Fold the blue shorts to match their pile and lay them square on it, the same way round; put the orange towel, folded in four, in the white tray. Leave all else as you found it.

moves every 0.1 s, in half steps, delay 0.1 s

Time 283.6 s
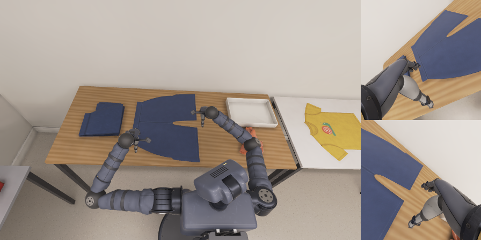C554 R552749443500600500499500600096t515488623i521606624m504606625r487607622l472604602e619733386 L450745391500600500501500400096t515512623i521394624m504394625r487393622l472396602e414740310

hold
E492500
E471498
E440496
E407495
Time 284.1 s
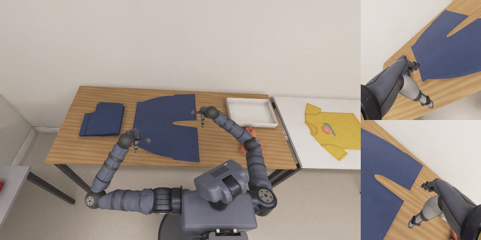C554 R552749443500600500499500600096t515488623i521606624m504606625r487607622l472604602e619733386 L450745391500600500501500400096t515512623i521394624m504394625r487393622l472396602e414740310

E379493
E359492
E348491
E348491
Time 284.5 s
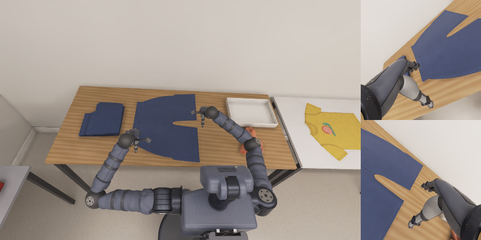C554 R552749443500600500499500600096t515488623i521606624m504606625r487607622l472604602e619733386 L450745391500600500501500400096t515512623i521394624m504394625r487393622l472396602e414740310

E359492
E380493
E410495
E445497
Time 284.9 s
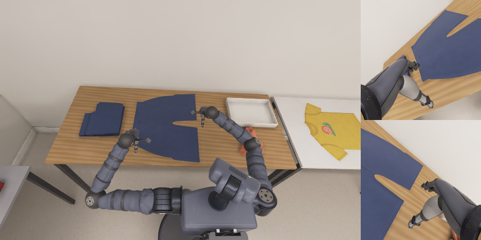C554 R552749443500600500499500600096t515488623i521606624m504606625r487607622l472604602e619733386 L450745391500600500501500400096t515512623i521394624m504394625r487393622l472396602e414740310

hold
hold
hold
hold
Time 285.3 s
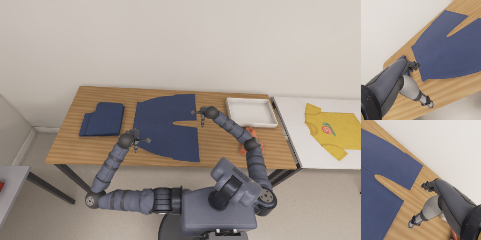C554 R552749443500600500499500600096t515488623i521606624m504606625r487607622l472604602e619733386 L450745391500600500501500400096t515512623i521394624m504394625r487393622l472396602e414740310

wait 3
B500500503
B500500509
B500500516
B500500523
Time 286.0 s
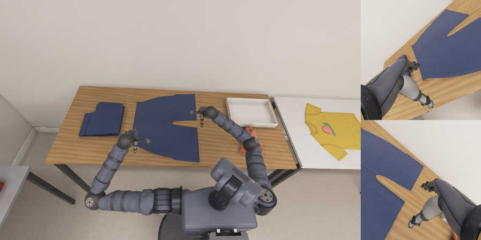C554 R550749443500600500497500600096t515488623i521606624m504606625r487607622l472604602e618733386 L449745390500600500503500400096t515512623i521394624m504394625r487393622l472396602e414740309

L499500499 B500500529
R497500500 B500500536
L499500498 B500500542
B500500548
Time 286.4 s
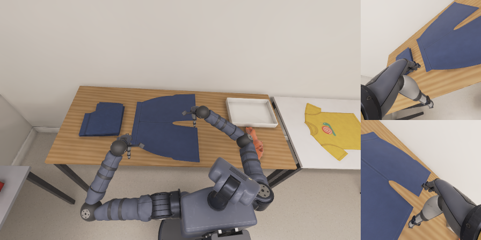C554 R535750443500600500488500599096t515488623i521606624m504606625r487607622l472604602e610733392 L440745380500600500512500401096t515512623i521394624m504394625r487393622l472396602e413740297

L499500498 B500500553
R499498498 B500500558
B500500563
B500500567
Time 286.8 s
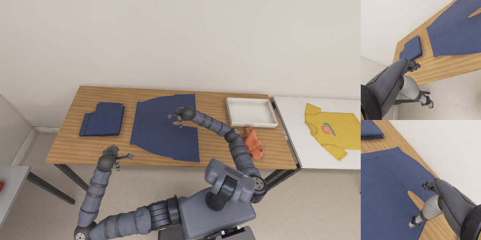C554 R509749438500600500471500596096t515488623i521606624m504606625r487607622l472604602e592733400 L426745360500600500529500404096t515512623i521394624m504394625r487393622l472396602e413741275

L499500498 B500500571
R499500498 B500500575
B500500578
B500500580
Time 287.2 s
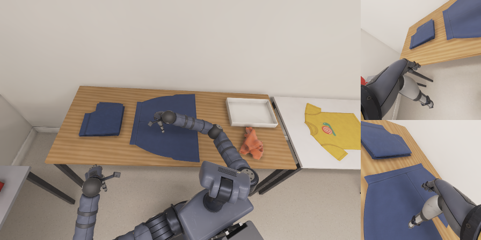C554 R477749425500600500451500587096t515488623i521606624m504606625r487607622l472604602e567733406 L412745331500600500549500413096t515512623i521394624m504394625r487393622l472396602e418741246

B500500582
B500500584
B500500585
B500500585
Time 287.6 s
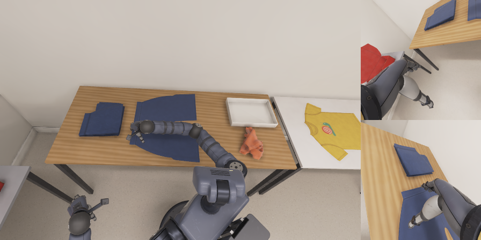C554 R445749402500600500431500572096t515488623i521606624m504606625r487607622l472604602e537733406 L406746295500600500569500428096t515512623i521394624m504394625r487393622l472396602e432741215

B500500585
B500500585
B500500583
B500500581
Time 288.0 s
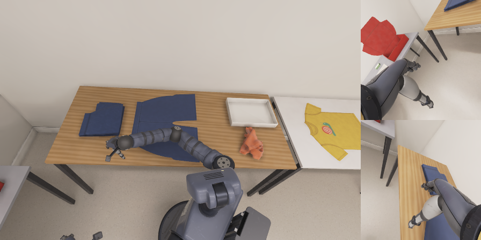C554 R419749372500600500415500553096t515488623i521606624m504606625r487607622l472604602e507733399 L408746258500600500585500447096t515512623i521394624m504394625r487393622l472396602e455741187

B500500578
B500500576
B500500572
B500500568
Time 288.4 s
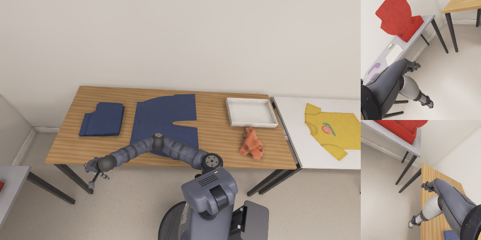C554 R403749339500600500405500531096t515488623i521606624m504606625r487607622l472604602e482733386 L419745226500600500595500469096t515512623i521394624m504394625r487393622l472396602e481741168

B500500564
B500500559
R501500503 B500500554
B500500548
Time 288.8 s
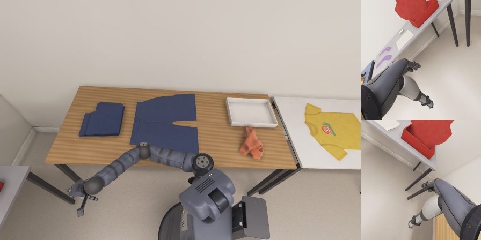C554 R396749310500600500401500513096t515488623i521606624m504606625r487607622l472604602e464733370 L433745202500600500599500487096t515512623i521394624m504394625r487393622l472396602e506741156

B500500543
L500500503 B500500537
B500500530
R500500503 B500500523
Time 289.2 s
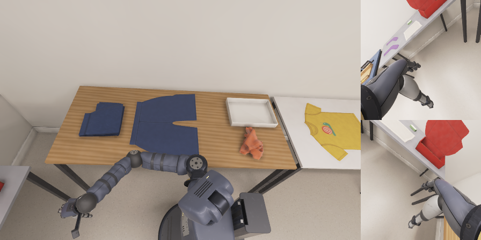C554 R394749293500600500400500502096t515488623i521606624m504606625r487607622l472604602e454733358 L443746190500600500600500498096t515512623i521394624m504394625r487393622l472396602e523741151

L499498501 B500500517
R500500503 L497498503 B500500510
B501500504
B507500500
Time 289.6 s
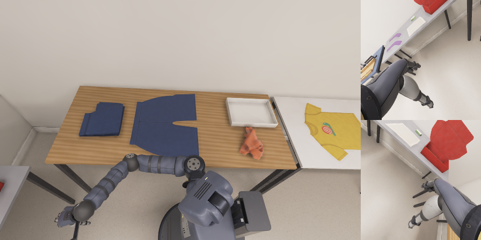C554 R394749284500600500400500496096t515488623i521606624m504606625r487607622l472604602e450733353 L448745184500600500600500504096t515512623i521394624m504394625r487393622l472396602e531740150

B518500500
R496502501 B530500499
B541500499
B550500499
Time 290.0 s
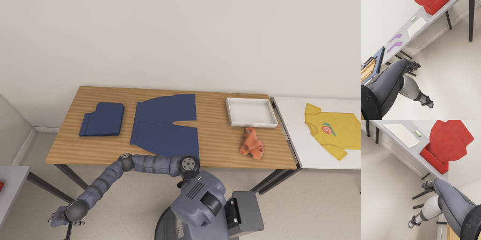C554 R385749284500600500400500496096t515488623i521606624m504606625r487607622l472604602e443733353 L440745184500600500600500504096t515512623i521394624m504394625r487393622l472396602e524740150

B557500500
B562500500
B565500500
B565500500
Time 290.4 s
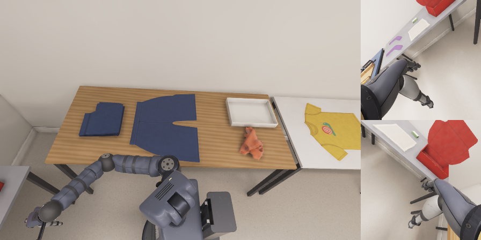C554 R360749283500600500400500496096t515488623i521606624m504606625r487607622l472604602e419733352 L414745183500600500600500504096t515512623i521394624m504394625r487393622l472396602e500740149

B563500500
B559500500
B552500500
B544500500
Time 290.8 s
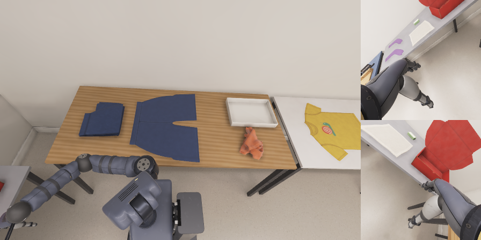C554 R332750282500600500400500496096t515488623i521606624m504606625r487607622l472604602e391733351 L387746182500600500600500504096t515512623i521394624m504394625r487393622l472396602e472740148

B534500499
B522500499
B510500500
B502500498
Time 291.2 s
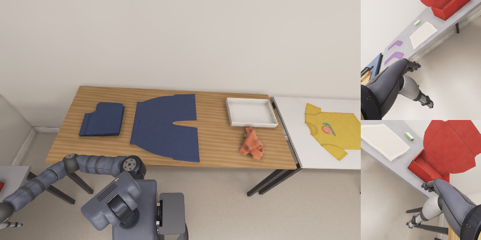C554 R319750282501600500400501496096t515488623i521606624m504606625r487607622l472604602e376733351 L373746182501600500600499504096t515512623i521394624m504394625r487393622l472396602e457740147

B499500492
B499500485
B500500478
R497502503 B500500471
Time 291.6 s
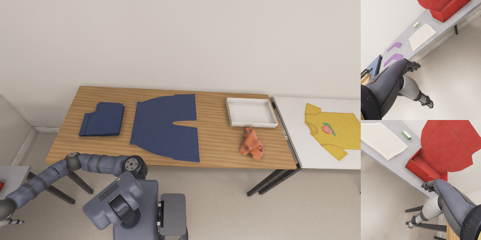C554 R320749285500600500400500498096t515488623i521606624m504606625r487607622l472604602e377733353 L372745184500600500600500502096t515512623i521394624m504394625r487393622l472396602e453740148

R500500503 L500500503 B500500464
B500500459
B500500453
R500500503 L499500502 B500500448
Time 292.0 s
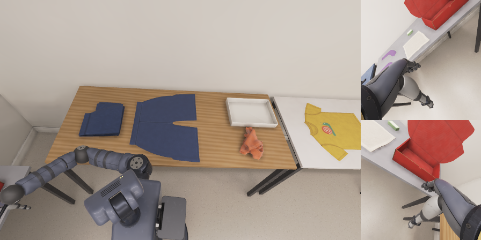C554 R321749301500600500400500509096t515488623i521606624m504606625r487607622l472604602e385733363 L362745195500600500600500491096t515512623i521394624m504394625r487393622l472396602e440740151

B500500442
B500500438
B500500433
B500500429
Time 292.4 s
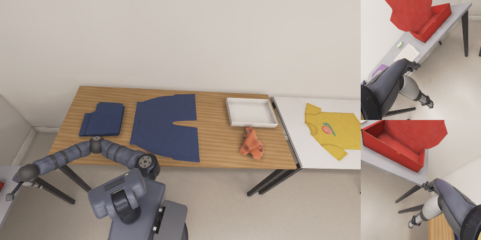C554 R327749332500600500404500528096t515488623i521606624m504606625r487607622l472604602e400733377 L347746219500600500596500472096t515512623i521394624m504394625r487393622l472396602e417740159

L499498502 B500500425
R501500503 B500500423
B500500420
L502500501 B500500418
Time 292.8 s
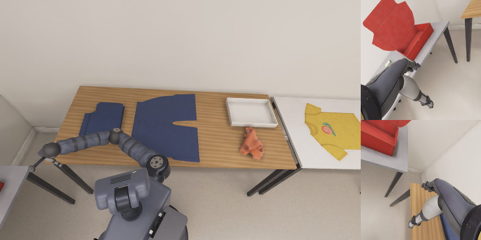C554 R340749360500600500411500546096t515488623i521606624m504606625r487607622l472604602e422733392 L336745246500600500589500454096t515512623i521394624m504394625r487393622l472396602e391739175

B500500416
B500500415
B500500415
B500500415
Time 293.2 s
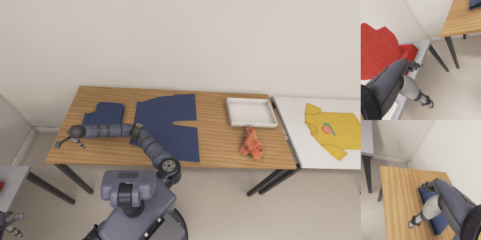C554 R367749396500600500428500569096t515488623i521606624m504606625r487607622l472604602e451733402 L332745287500600500572500431096t515512623i521394624m504394625r487393622l472396602e366739200

B500500416
B500500417
B500500418
B500500421
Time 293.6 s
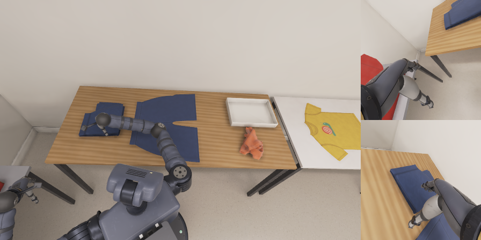C554 R394749417500600500445500584096t515488623i521606624m504606625r487607622l472604602e482733405 L336745319500600500555500416096t515512623i521394624m504394625r487393622l472396602e349739230

B500500424
B500500428
B500500431
B500500436
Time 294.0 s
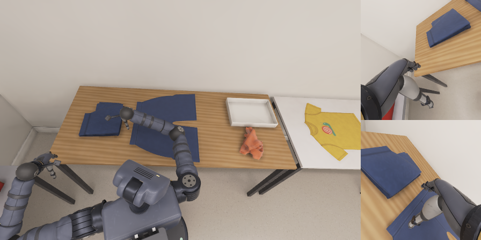C554 R431749434500600500468500595096t515488623i521606624m504606625r487607622l472604602e509733400 L350745354500600500532500405096t515512623i521394624m504394625r487393622l472396602e340739261

B500500440
B500500445
R499500498 L499500498 B500500451
R497500500 B500500457
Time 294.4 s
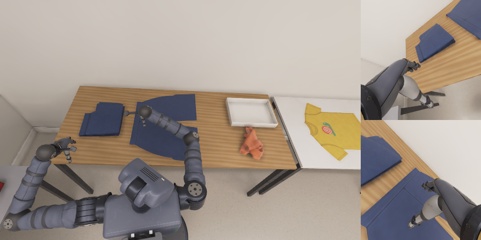C554 R458749439500600500486500599096t515488623i521606624m504606625r487607622l472604602e530733392 L364745375500600500514500401096t515512623i521394624m504394625r487393622l472396602e338739287

L499500498 B500500463
B500500469
B500500476
R499498499 B500500483
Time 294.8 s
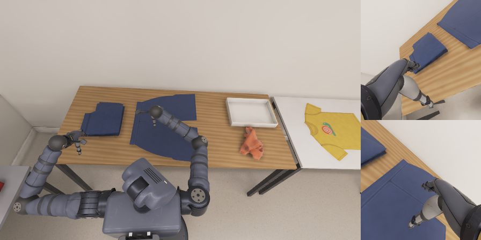C554 R473750440500600500495500600096t515488623i521606624m504606625r487607622l472604602e542733385 L373745385500600500505500400096t515512623i521394624m504394625r487393622l472396602e339740302

L497500497 B500500489
R497500500
hold
hold
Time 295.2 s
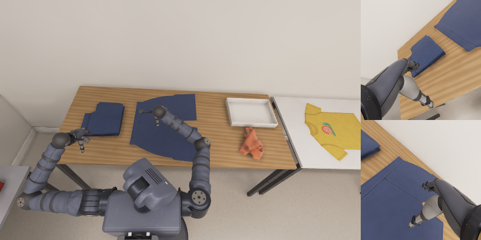C554 R478749440500600500499500600096t515488623i521606624m504606625r487607622l472604602e546733383 L377745389500600500501500400096t515512623i521394624m504394625r487393622l472396602e340740308

hold
hold
E508500
E530499
E562497
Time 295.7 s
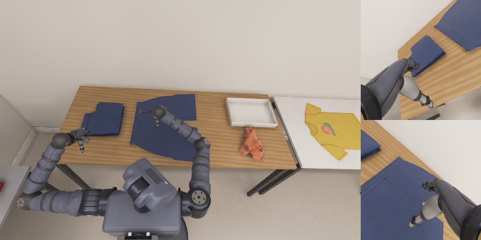C554 R478750440500600500499500600096t515488623i521606624m504606625r487607622l472604602e545733383 L376745389500600500501500400096t515512623i521394624m504394625r487393622l472396602e340740307

E595495
E621493
E635492
E634492
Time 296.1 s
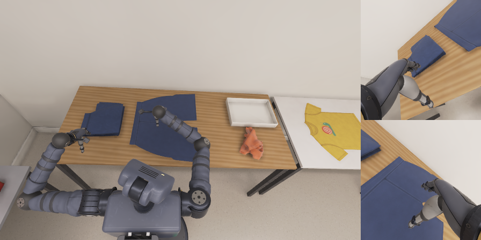C554 R478750440500600500499500600096t515488623i521606624m504606625r487607622l472604602e545733383 L376745389500600500501500400096t515512623i521394624m504394625r487393622l472396602e340740307

E618494
E589495
E552497
hold
